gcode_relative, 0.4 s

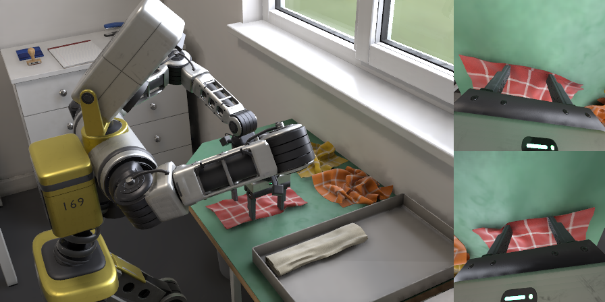R 406 -73 21, 1 9 -100, -100 0 -1, 75. L 406 30 17, 0 -9 -100, 100 0 0, 75. Base. Camera -151 -1078 875, 35 79 -50, 90 -44 -5

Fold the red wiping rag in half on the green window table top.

T1 G91 G1 X-0.3 Y0.0 Z-3.8 A0.0 B0.0 C0.0 S74.8
T2 G91 G1 X-0.2 Y0.0 Z-3.5 A0.0 B0.0 C0.0 S75.1
